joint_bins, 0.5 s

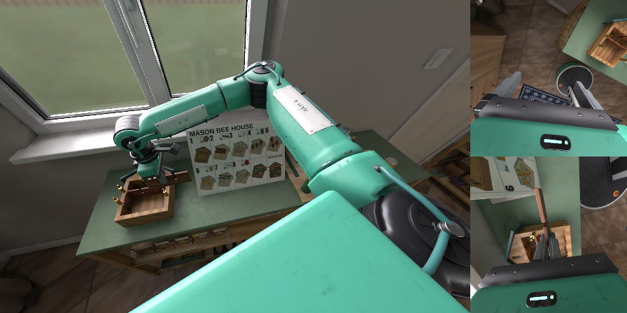R joints 97 12 -102 97 -84 82 10, 520 36 189, -2 -6 -100, -96 28 1, 5. L joints -12 119 22 97 119 -94 17, 491 507 442, 0 0 -100, 0 -100 0, 110. Torso joints 647. Base. Head -28 48. Camera 124 -35 657, 59 -32 -74, -48 -88 0

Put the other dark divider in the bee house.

118 71 132 54 131 133 112 1 128 128 128 128 128 128 128 255 128 128 128 128 128 128
